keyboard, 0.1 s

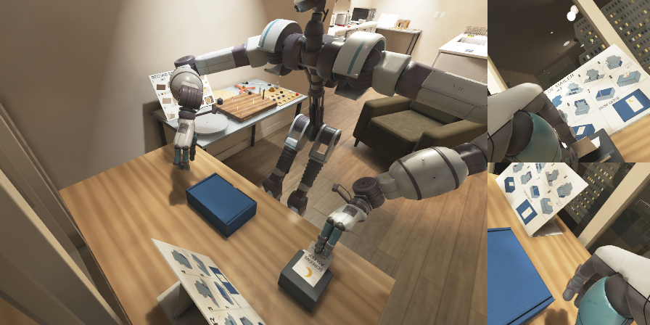R -201 578 736, 0 100 1, -24 1 -97, 40, tips 21 28 153, 30 88 155, 6 88 154. L 264 633 389, -44 77 -47, 53 64 56, 0, tips 22 -50 151, 30 -65 154, 6 -67 154. Base. Camera 751, 2 62 79, 100 -4 0

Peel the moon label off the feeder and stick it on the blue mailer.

L> a3 r10 s1
